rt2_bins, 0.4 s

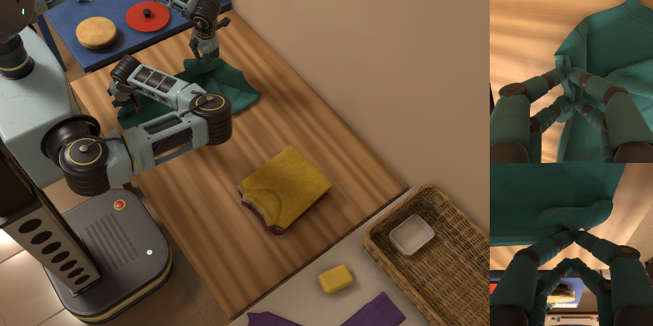R 282 133 59, 0 44 -90, -100 0 0, 0, tips 18 -4 132, 19 11 131, -19 5 133, -19 -4 133. L 560 110 93, 9 21 -97, 10 -97 -20, 0, tips 19 4 131, 19 -13 131, -19 -8 131, -19 8 131. Base. Camera 37 -725 1128, 33 37 -87, 81 -59 6

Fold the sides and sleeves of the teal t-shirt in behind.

0 128 113 131 153 129 128 255 128 128 128 128 128 128 128 128 128 128 128 128 127 98 126 140 127 102 255 128 128 128 128 128 128 128 128 128 128 128 128 128 128 128
